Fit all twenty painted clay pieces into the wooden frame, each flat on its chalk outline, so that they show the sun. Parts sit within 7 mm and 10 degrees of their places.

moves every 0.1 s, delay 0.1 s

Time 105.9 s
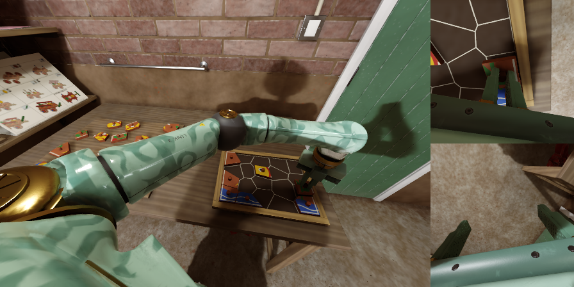C543 R617577233500600500453500588110e619540163 L579613317500600500580500440012e507552316 E537542

L500505500
L499505499
L499504498
L500504498
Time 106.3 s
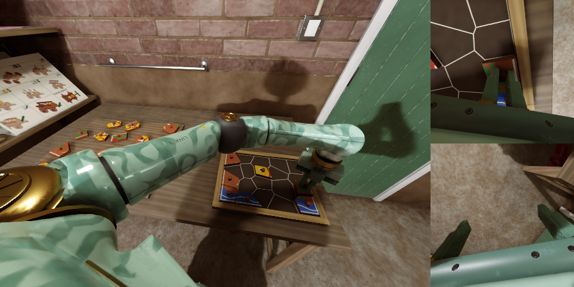C543 R617577233500600500453500588110e619540163 L580616317500600500580500440012e507553316 E537542

L500503499
L500502500e501498500
L499502500
L499502499
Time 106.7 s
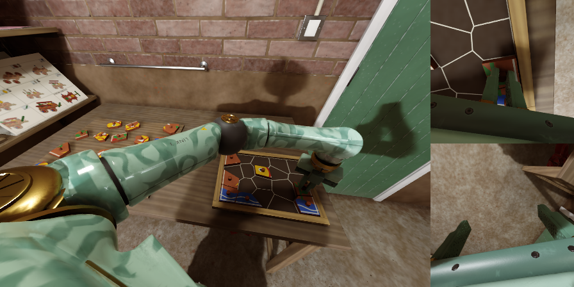C543 R617577233500600500453500588110e619540163 L580617317500600500580500440012e507553316 E537542

L499502499
L500499499
hold
hold
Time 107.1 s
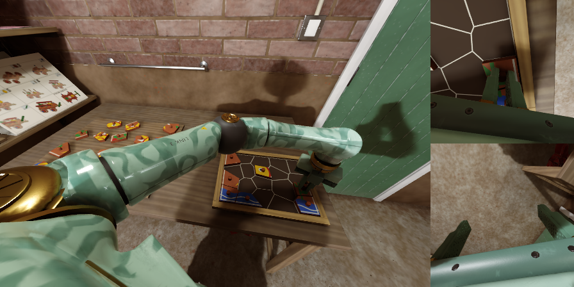C543 R617577233500600500453500588110e619540163 L580617317500600500580500440012e507553316 E537542

L499499500
hold
hold
L500500500500500500519
hold
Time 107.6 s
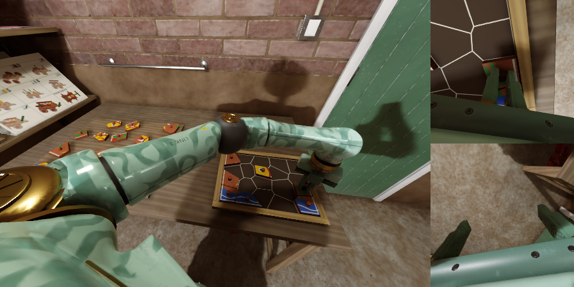C543 R617577233500600500453500588110e619540163 L580617317500600500580500440031e507553316 E537542

L499499499
hold
L499495500
L500486500
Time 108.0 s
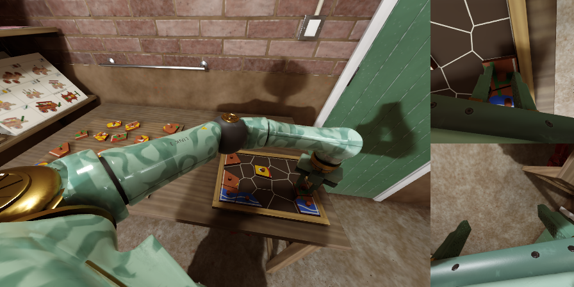C543 R617577233500600500453500588110e619540163 L579617317500600500580500440031e507553316 E537542

L496476500500498500500
L487468501500495500500
L474469504499493500500
L460477506499490500500
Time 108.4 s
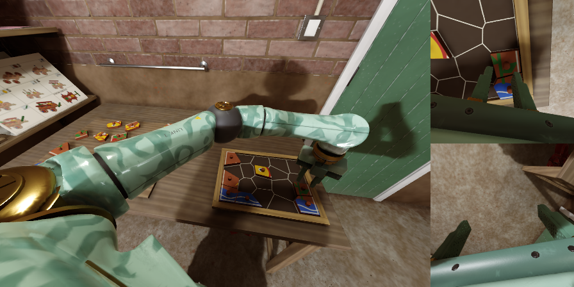C543 R617577233500600500453500588110e619540163 L574605318500600500584500445031e501546323 E537542

L450487507499488501500
L445495507500487501500e451487529
L445499507499487501500e449488525
L445499507499487501500e450492520
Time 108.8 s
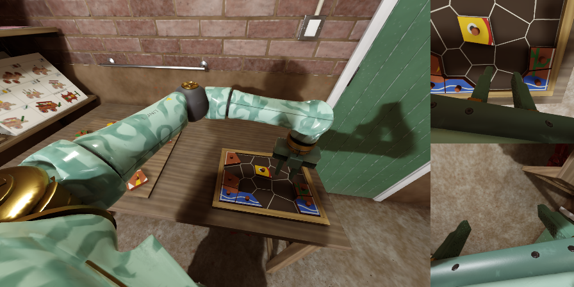C543 R617577233500600500453500588110e619540163 L552601321501600501592499462031e480540336 E537542

L444500507499487501500e449494516
L444500508499487501500
L445501507499487501500
L445500507500487501500
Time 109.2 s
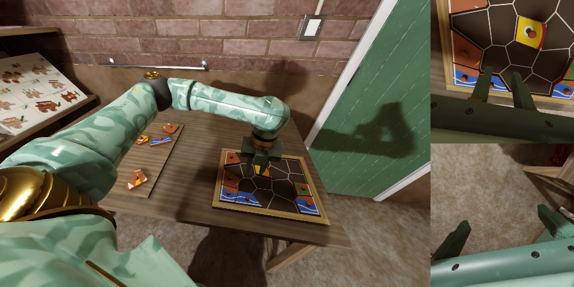C543 R617576232500600500453500588110e619539163 L528601325501600500598499480031e457538341 E537542

L445500507500488501500
L445500508499488501500
L445500508499487501500
L445500508499487501500
